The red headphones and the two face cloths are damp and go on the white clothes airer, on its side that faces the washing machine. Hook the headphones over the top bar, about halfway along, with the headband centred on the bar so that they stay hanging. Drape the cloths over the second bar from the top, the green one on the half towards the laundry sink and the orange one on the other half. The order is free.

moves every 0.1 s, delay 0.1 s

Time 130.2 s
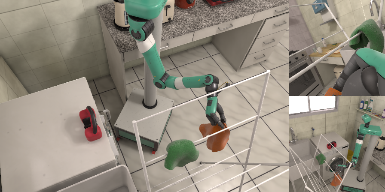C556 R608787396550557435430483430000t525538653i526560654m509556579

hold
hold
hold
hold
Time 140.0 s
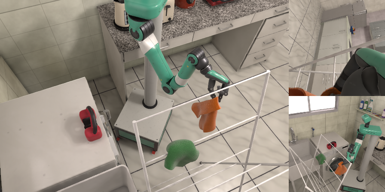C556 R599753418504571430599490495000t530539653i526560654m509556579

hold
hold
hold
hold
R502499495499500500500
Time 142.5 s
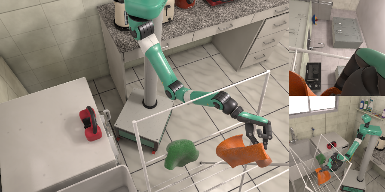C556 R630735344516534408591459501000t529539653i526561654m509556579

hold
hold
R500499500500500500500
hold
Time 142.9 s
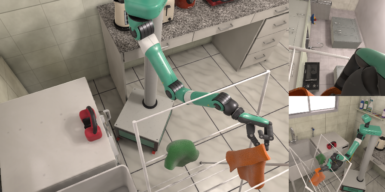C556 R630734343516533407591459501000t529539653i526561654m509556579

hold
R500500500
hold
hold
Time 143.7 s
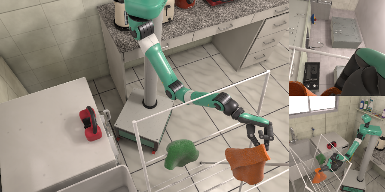C556 R630734343516534407591459501000t529539653i526561654m509556579

hold
hold
hold
hold
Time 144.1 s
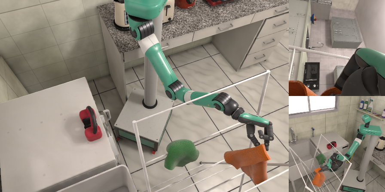C556 R630734343516534407591459501000t529539653i526561654m509556579

hold
hold
hold
hold
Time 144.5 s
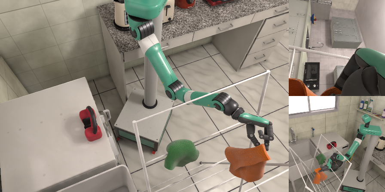C556 R630734343516534407591459501000t529539653i526561654m509556579

hold
hold
hold
hold
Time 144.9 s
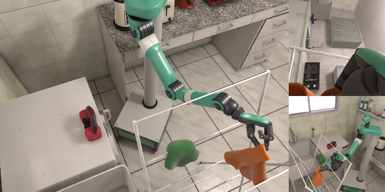C556 R630734343516534407591459501000t529539653i526561654m509556579

hold
hold
hold
hold
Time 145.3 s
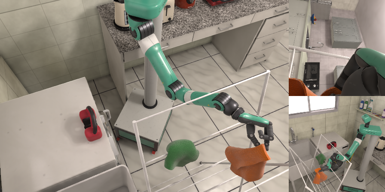C556 R630734343516534407591459501000t529539653i526561654m509556579

hold
hold
hold
hold
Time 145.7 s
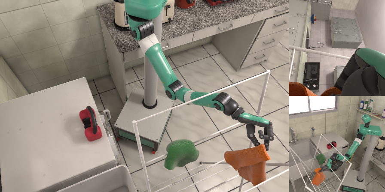C556 R630734343516534407591459501000t529539653i526561654m509556579

hold
hold
hold
hold
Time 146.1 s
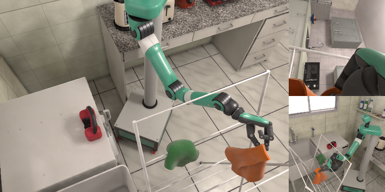C556 R630734343516534407591459501000t529539653i526561654m509556579

hold
hold
hold
hold
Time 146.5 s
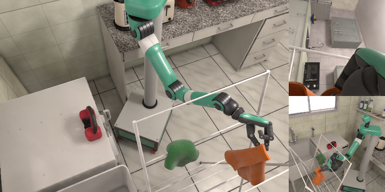C556 R630734343516534407591459501000t529539653i526561654m509556579

hold
hold
hold
hold
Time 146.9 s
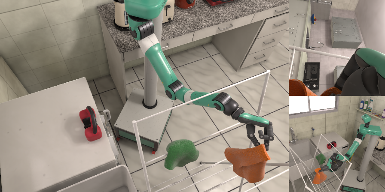C556 R630734343516534407591459501000t529539653i526561654m509556579

hold
hold
hold
hold
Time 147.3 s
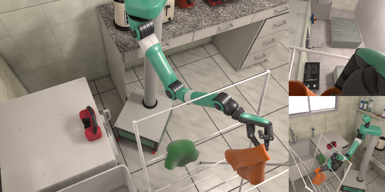C556 R630734343516534407591459501000t529539653i526561654m509556579

hold
hold
hold
hold
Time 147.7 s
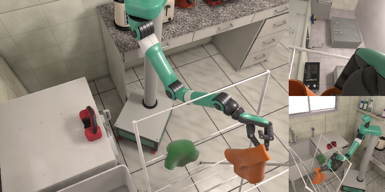C556 R630734343516534407591459501000t529539653i526561654m509556579

hold
hold
hold
hold
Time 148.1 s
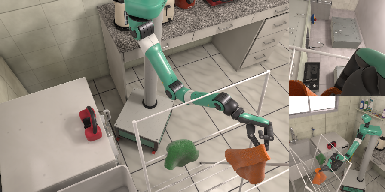C556 R630734343516534407591459501000t529539653i526561654m509556579

hold
hold
hold
hold
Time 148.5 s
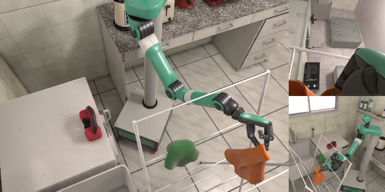C556 R630734343516534407591459501000t529539653i526561654m509556579

hold
hold
hold
hold
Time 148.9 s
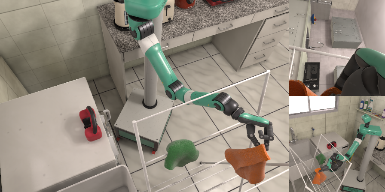C556 R630734343516534407591459501000t529539653i526561654m509556579

hold
hold
hold
hold
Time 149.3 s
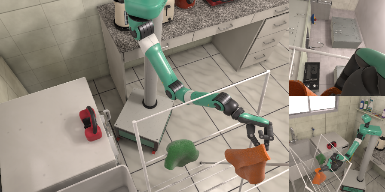C556 R630734343516534407591459501000t529539653i526561654m509556579

hold
hold
hold
hold
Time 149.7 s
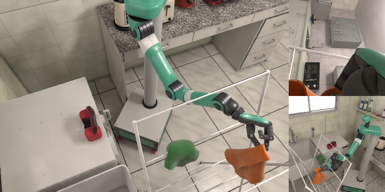C556 R630734343516534407591459501000t529539653i526561654m509556579

hold
hold
hold
hold
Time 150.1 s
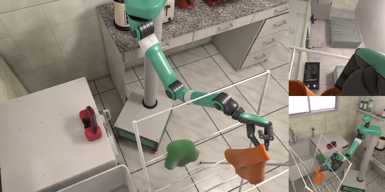C556 R630734343516534407591459501000t529539653i526561654m509556579

hold
hold
hold
hold
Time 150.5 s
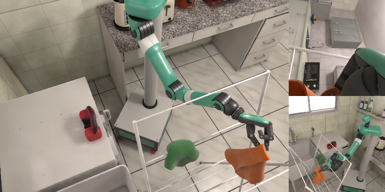C556 R630734343516534407591459501000t529539653i526561654m509556579

hold
hold
hold
hold
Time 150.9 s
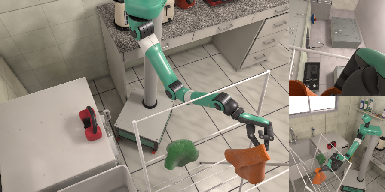C556 R630734343516534407591459501000t529539653i526561654m509556579

hold
hold
hold
hold
